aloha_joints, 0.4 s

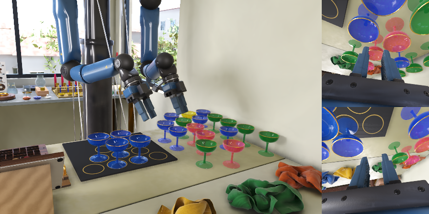R joints -21 -1 108 0 -72 11, 519 -50 812, 53 20 -82, -20 97 11, 28. L joints -21 -2 110 -16 -85 33, 499 125 807, 45 13 -88, -25 97 1, 28. Torso joints 638. Base. Camera 1281 -541 1070, -79 56 -24, 57 82 4
[-0.360, -0.027, 1.921, -0.285, -1.492, 0.578, 0.30, -0.363, -0.025, 1.890, -0.006, -1.260, 0.196, 0.30, 0.638, 0.000, 0.000, 0.000]

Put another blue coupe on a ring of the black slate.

[-0.234, -0.053, 1.932, -0.370, -1.610, 0.687, 0.30, -0.471, 0.029, 1.789, 0.001, -1.194, 0.245, 0.30, 0.638, 0.000, 0.000, 0.000]
